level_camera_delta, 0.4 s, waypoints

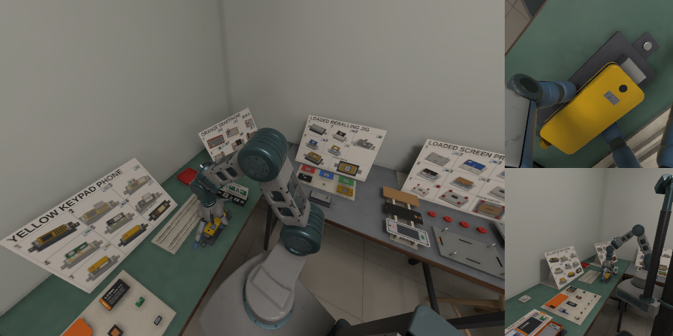R -168 696 387, 0 100 0, -89 0 46, 44, tips 0 -32 158, 124 0 138, 0 31 159, -124 0 138. Base. Camera 1556, 0 68 73, 100 0 0

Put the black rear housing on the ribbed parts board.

R500500500500499500482t500526485i492500507m500460474r508500507 B500500500
